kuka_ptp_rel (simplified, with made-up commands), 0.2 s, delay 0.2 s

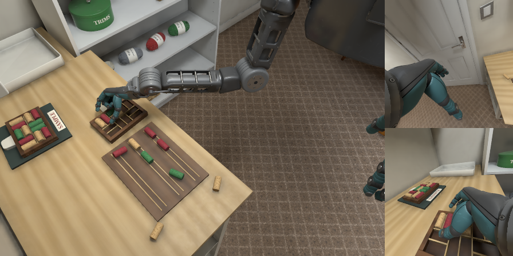R joints 7 -1 49 95 162 44 -110, 456 -666 47, 67 -15 -73, -19 -98 3, 45, tips 15 6 124, 15 87 126, 6 44 73, -10 41 64. L joints 99 33 -71 114 67 -102 88, 493 54 454, 5 -11 -99, -98 -19 -3, 96, tips 15 12 123, 21 -106 124, 4 -106 125, -13 -107 122. Torso joints 506. Base. Camera 808 -76 817, -49 -30 -82, -52 85 -1

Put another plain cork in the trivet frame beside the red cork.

R: PTP_REL {A1 -3.19, A2 0.78, A3 -5.63, A4 1.91, A5 -10.82, A6 -0.72, A7 7.23}
R: GRIP(44.2)
L: PTP_REL {A1 -0.04, A2 -0.01, A3 -0.02, A4 0.06, A5 -0.01, A6 0.00, A7 0.08}
